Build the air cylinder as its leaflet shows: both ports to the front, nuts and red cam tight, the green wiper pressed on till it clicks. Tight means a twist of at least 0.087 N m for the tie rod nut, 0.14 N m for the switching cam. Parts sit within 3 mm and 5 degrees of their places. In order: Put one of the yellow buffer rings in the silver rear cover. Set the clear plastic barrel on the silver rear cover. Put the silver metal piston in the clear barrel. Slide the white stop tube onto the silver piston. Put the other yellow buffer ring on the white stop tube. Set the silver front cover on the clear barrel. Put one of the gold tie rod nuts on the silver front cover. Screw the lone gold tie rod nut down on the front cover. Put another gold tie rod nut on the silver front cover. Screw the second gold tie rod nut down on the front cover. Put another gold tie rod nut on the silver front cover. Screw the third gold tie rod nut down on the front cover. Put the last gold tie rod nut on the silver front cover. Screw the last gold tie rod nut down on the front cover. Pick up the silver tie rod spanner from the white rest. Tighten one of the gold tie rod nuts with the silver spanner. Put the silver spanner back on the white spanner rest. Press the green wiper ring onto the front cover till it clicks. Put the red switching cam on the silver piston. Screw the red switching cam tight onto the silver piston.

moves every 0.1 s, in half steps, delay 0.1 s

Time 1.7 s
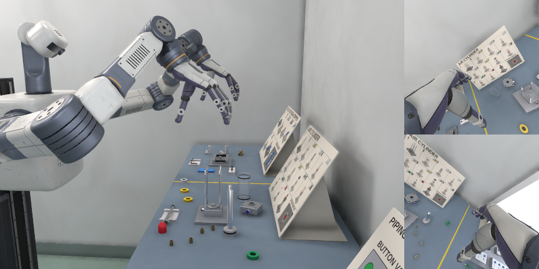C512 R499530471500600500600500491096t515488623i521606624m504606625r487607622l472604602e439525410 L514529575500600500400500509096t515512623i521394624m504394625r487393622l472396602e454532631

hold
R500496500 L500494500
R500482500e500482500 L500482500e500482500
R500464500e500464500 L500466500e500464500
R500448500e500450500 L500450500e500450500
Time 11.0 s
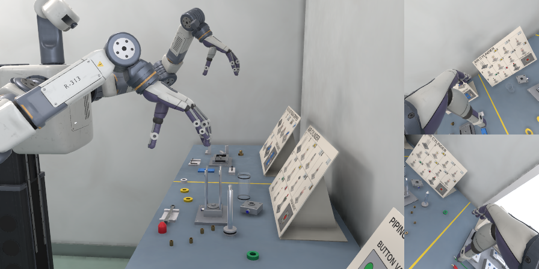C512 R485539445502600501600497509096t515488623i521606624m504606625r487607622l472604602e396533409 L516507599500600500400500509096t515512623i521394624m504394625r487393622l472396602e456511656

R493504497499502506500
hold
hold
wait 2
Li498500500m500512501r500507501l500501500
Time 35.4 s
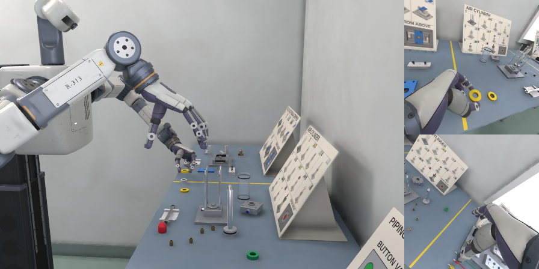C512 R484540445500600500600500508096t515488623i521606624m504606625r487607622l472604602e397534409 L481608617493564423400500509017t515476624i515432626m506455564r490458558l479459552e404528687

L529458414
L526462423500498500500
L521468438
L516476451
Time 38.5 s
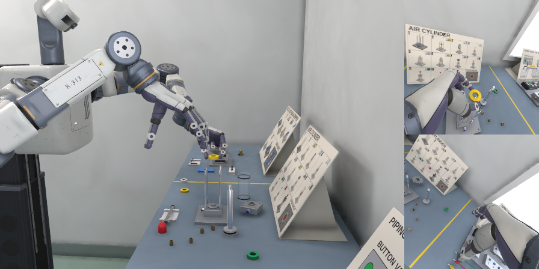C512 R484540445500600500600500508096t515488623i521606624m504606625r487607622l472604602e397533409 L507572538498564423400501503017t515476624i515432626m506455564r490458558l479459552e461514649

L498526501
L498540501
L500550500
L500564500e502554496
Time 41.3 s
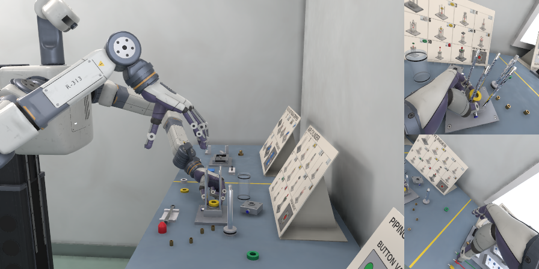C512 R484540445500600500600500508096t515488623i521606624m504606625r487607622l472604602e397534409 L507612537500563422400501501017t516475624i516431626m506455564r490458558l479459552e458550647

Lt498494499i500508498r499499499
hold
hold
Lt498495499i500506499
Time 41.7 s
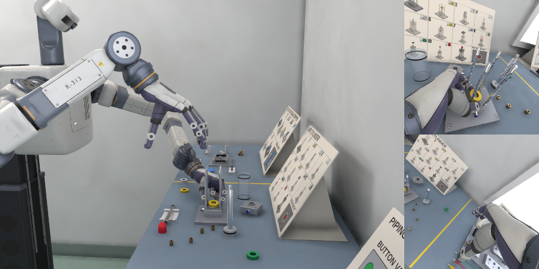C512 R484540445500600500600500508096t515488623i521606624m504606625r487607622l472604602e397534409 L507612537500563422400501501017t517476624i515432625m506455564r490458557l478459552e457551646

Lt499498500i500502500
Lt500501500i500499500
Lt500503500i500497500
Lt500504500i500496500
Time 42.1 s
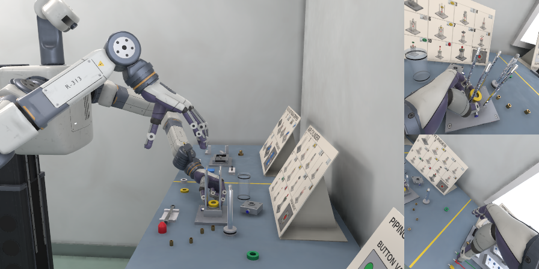C512 R484540445500600500600500508096t515488623i521606624m504606625r487607622l472604602e397534409 L507612537500563422400501501020t517477625i516430625m506455564r489458557l478459552e457551646

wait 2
Lt499502500
Li500497500
L502500499i499497500
L502496499t498502500
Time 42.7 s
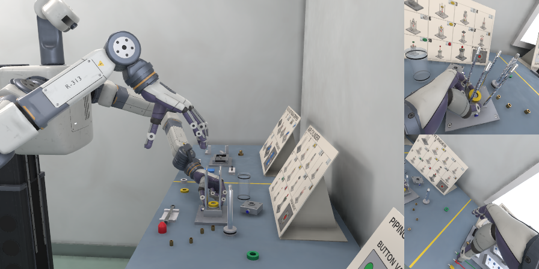C512 R484540445500600500600500508096t515488623i521606624m504606625r487607622l472604602e397534409 L507613537500563422400501501024t518480624i516428625m506455564r489458557l478459552e457551647

L500482500
L500464500t499501500
L501440502t500499500m500501504r500500502l500501502e514448507
L500424500t500499500m500500506r500500504l501502503
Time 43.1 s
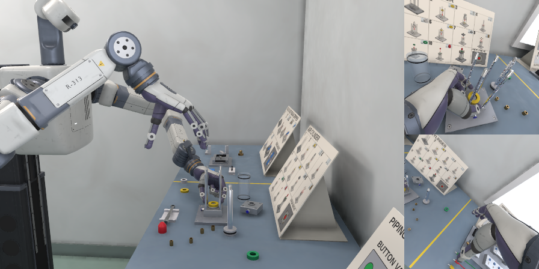C512 R484540445500600500600500508096t515488623i521606624m504606625r487607622l472604602e397534409 L507608537500563422400501501026t516482624i515426625m506455564r489458557l478459552e458549647

L500412500t499499500m500500506r500500504l501501505
L499408498m500500505r500500503
L500404500m500501504r501502504l500500503e509418511
L500404500r500502504
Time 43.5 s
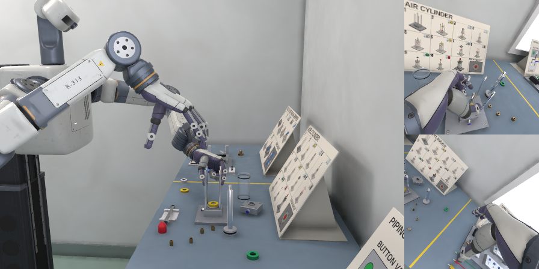C512 R484540445500600500600500508096t515488623i521606624m504606625r487607622l472604602e397534409 L507590537500563422400501501025t515481624i515426625m506456573r490459563l479461558e460533650

L500410500r500501503l500500502
L500420500
L500440500
L502458499
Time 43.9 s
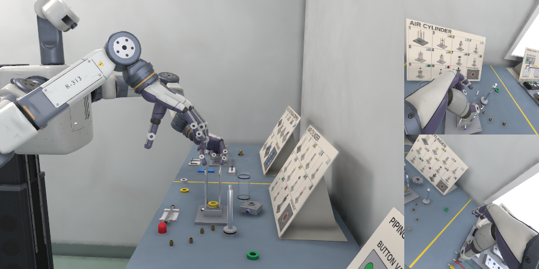C512 R484540445500600500600500508096t515488623i521606624m504606625r487607622l472604602e397533409 L507574538500563422400501501024t515481624i515425625m506457574r490460566l478461560e461521651

L502480499
hold
L500500500
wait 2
Lt500501500i500499500m500500501
Lt500508501i501491502m499499512
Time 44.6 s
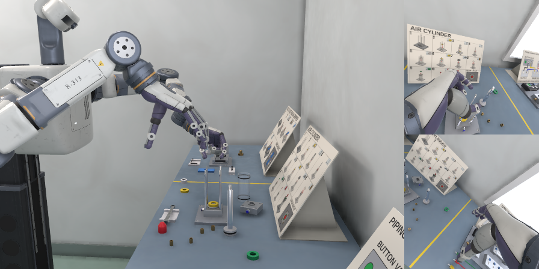C512 R484540445500600500600500508096t515488623i521606624m504606625r487607622l472604602e397533409 L507572537500563422400501501025t515481624i515425625m506457574r490460566l478461560e460519651

Lt500519501i504483502m498489532
Lt500526499i507475499m498460546
Lt500523497i506479497m501440535
Li505487497m502456515
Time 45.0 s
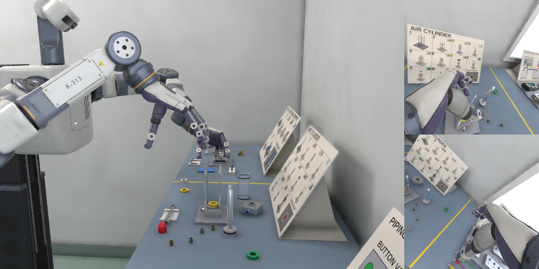C512 R484540445500600500600500508096t515488623i521606624m504606625r487607622l472604602e397533409 L507572537500563422400501501083t515506624i521399625m504419624r490460566l478461560e460519651

Lt500506499m502475502
Li501499500
hold
hold
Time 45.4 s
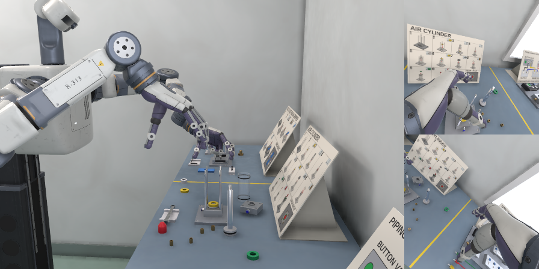C512 R484540445500600500600500508096t515488623i521606624m504606625r487607622l472604602e397533409 L507572537500563422400501501096t515512623i524394624m506394626r490460566l478461560e460519651

L503502505504500499500t500488501i500512501m500511499e503480493
L508502509512502499500t500484501e503466493
L518504517522502500500t500486501i500512500m500512500e507444481
L525508524531502499500t500496500i500502500m500502500e509430470
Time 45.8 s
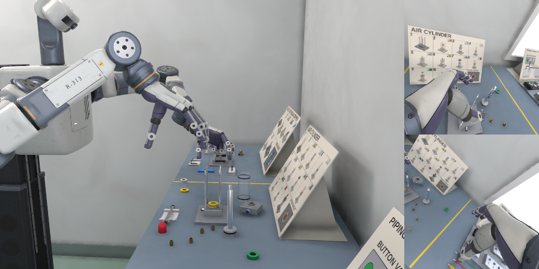C512 R484540445500600500600500508096t515488623i521606624m504606625r487607622l472604602e397534409 L509572539499568427400501502076t515497624i524407625m506406625r490460566l478461560e461513650

L530510531538502499500t500489500i500506500m500508500r500500499l500500499
L533510536542502498500t500496500m500505500r500501500l501500500e506418455
L537510538545502499500m500505500e506434458
L539512537545502499500t500491500i500505500m500505500r500500499l501500500e506458465
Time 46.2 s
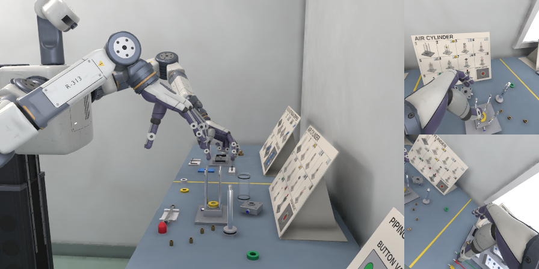C512 R484540445500600500600500508096t515488623i521606624m504606625r487607622l472604602e397534409 L515575546499584446400501503064t515492624i524413625m506412625r490460566l479461560e462499642

L537512538547504498500t500501500i500501500m500502500r500499500e510480467
L536514536547504498500e511496473
L536514536547502498500m500499500r500500501e515510476
L535516534545502499500e517516475
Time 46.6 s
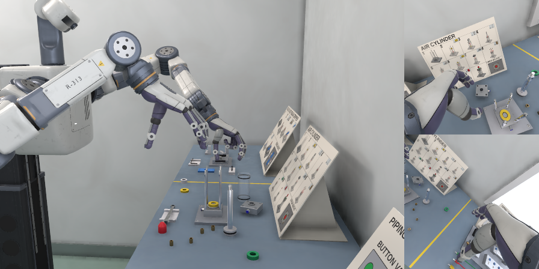C512 R484540445500600500600500508096t515488623i521606624m504606625r487607622l472604602e397534409 L521578554499596470400501505062t515491625i524414625m506415625r490460566l479461559e464496638

L535516534545502499500e517508467
L535516534544504497500
L536516536545502496500e517506460
L536516536545502496500e517512460
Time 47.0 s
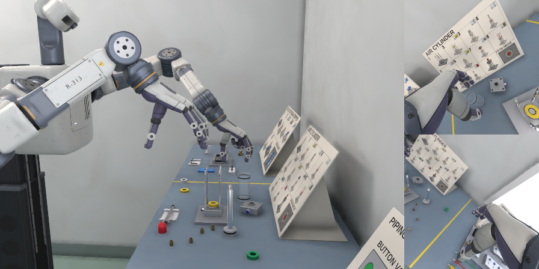C512 R484540445500600500600500508096t515488623i521606624m504606625r487607622l472604602e397534409 L529581563501600503400500507063t515492625i524414625m506414625r490460566l479461559e467498630

L535520534544502497500
L534524533541502497500e516518458
L527528526531502496500e514528471
L518530517522502497500e513532480
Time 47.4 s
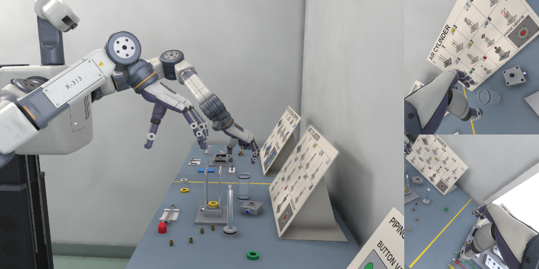C512 R484540445500600500600500508096t515488623i521606624m504606625r487607622l472604602e397534409 L535585570502596529400500509063t515492625i524414625m506414625r490460566l479461559e471502623

L509528511513502498500
L503522505
L501512502
hold
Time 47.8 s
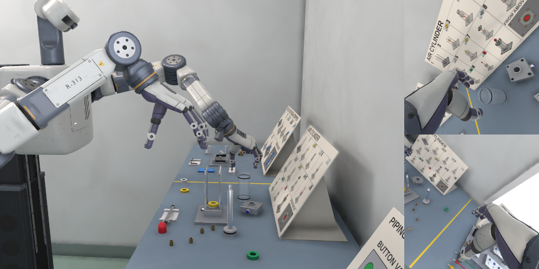C512 R484540445500600500600500508096t515488623i521606624m504606625r487607622l472604602e397534409 L536589571503594535400500510063t515492625i524414625m506414625r490460566l479461559e472506621

hold
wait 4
L500506500
L499514498
L499528498500498500500
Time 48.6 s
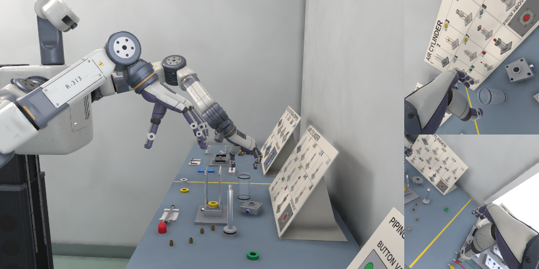C512 R484540445500600500600500508096t515488623i521606624m504606625r487607622l472604602e397534409 L536591571503594534400500510063t515492625i524414625m506414625r490460566l479461559e472506621

L499536498
L502540499e504534499
L502536499e503542508
L500526500e501534509
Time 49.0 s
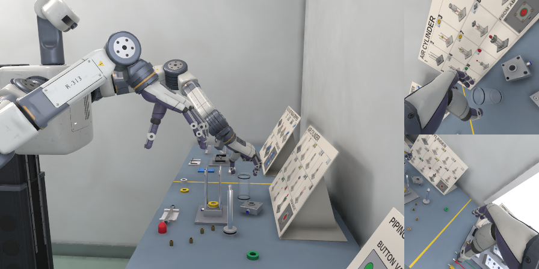C512 R484540445500600500600500508096t515488623i521606624m504606625r487607622l472604602e397534409 L536597571503594534400500509063t515492625i524414625m506414625r490460566l479461559e473513621

L498516501e501516502
hold
hold
hold
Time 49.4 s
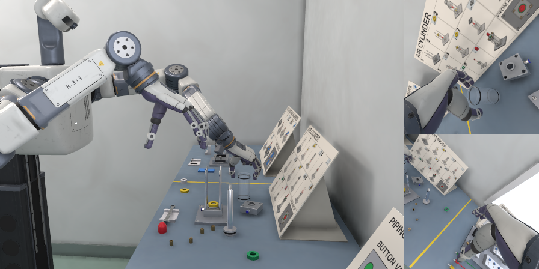C512 R484540445500600500600500508096t515488623i521606624m504606625r487607622l472604602e397534409 L536599571503594534400500509063t515492625i524414625m506414625r490460566l479461559e473515621

L500500500498500501500t500495500i500505500m500505500
hold
Lt500495500i500505500m500505500
Lt500496500i500505500m500505500
Lt500496500i500505500m500505500
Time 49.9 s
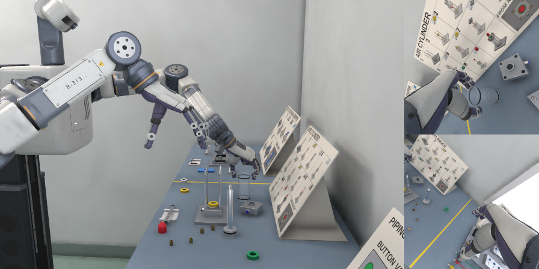C512 R484540445500600500600500508096t515488623i521606624m504606625r487607622l472604602e397534409 L536600571503594534400500509053t515487625i524419625m506420625r490460566l479461559e473515621

Lt500496500i500505500m500505500
Lt500496500i500505500m500505500
Lt500496500i500505500m500505500
Lt500501500i500505500m500499500
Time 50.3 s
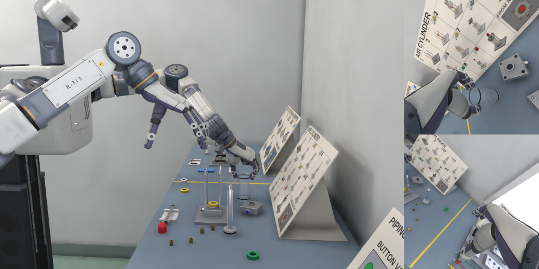C512 R484540445500600500600500508096t515488623i521606624m504606625r487607622l472604602e397534409 L536600571503594534400500509043t515483625i524426625m506426625r490460566l479461559e473515621

Lt500497500i500501500m500501500
Lt500491499i500502499m500503499r500500498l500500499
Lt501486498i499504499m500505499r500500497l500500497
Lt501488498r500500497
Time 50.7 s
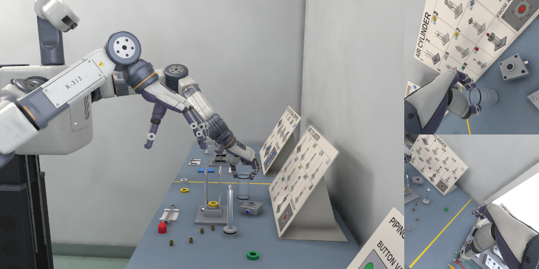C512 R484540445500600500600500508096t515488623i521606624m504606625r487607622l472604602e397534409 L536600571503594534400500509042t515483625i524427625m506426625r490460566l479461559e473515621

L500498500t501488498i499507499m500507498r500500497l501500497
L500496500r500500497
L500492500r500500497l500500498
L500486500r500500497l500500498
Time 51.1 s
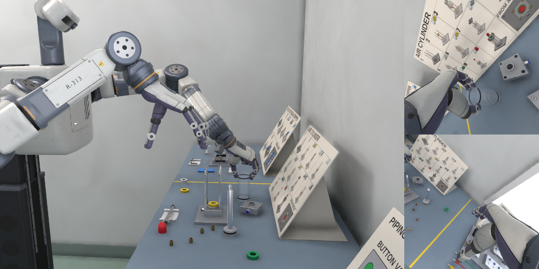C512 R484540445500600500600500508096t515488623i521606624m504606625r487607622l472604602e397534409 L536599571503594534400500509040t515482624i524427625m506427625r490460561l479460555e473514621

L500476500
L500468500r500499497l500499498
L500468500
L500474500
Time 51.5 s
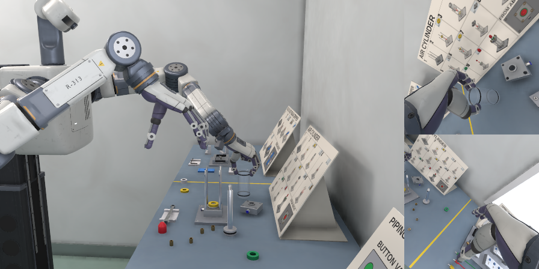C512 R484540445500600500600500508096t515488623i521606624m504606625r487607622l472604602e397534409 L536595571503594534400500509040t515482624i524427625m506427625r490460558l479460553e472512622

Lr499499499l500499499
hold
L500500500
Lr500498499
hold
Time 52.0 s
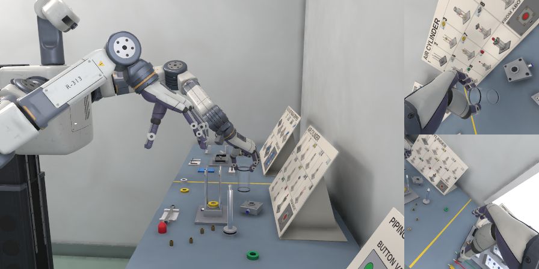C512 R484540445500600500600500508096t515488623i521606624m504606625r487607622l472604602e397534409 L536592571503594534400500509040t515482624i524427625m506427625r490457556l478459551e472511623

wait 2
L500488500
L500472500
L500440500e491460508
L499414498
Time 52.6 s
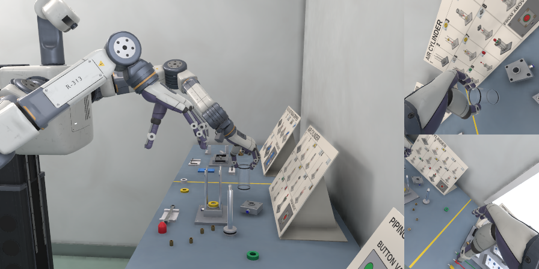C512 R484540445500600500600500508096t515488623i521606624m504606625r487607622l472604602e397534409 L536587571503594534400500509040t515482624i524427625m506427625r490457556l478459551e472508624

L498392497
L493388493
L481398479e484444498
L466414460
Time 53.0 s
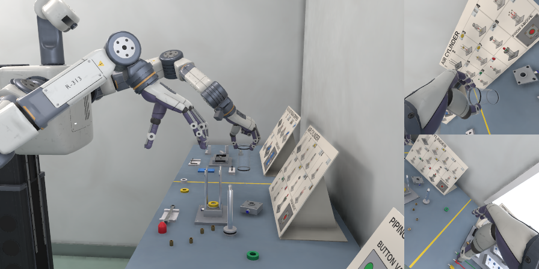C512 R484540445500600500600500508096t515488623i521606624m504606625r487607622l472604602e397534409 L535567570503594534400500509040t515482624i524427625m506427625r490457556l478459551e469497625

L447438434500502500500
L434454419498502501500
L425466408e501472447
L424470407498500501500e500470438
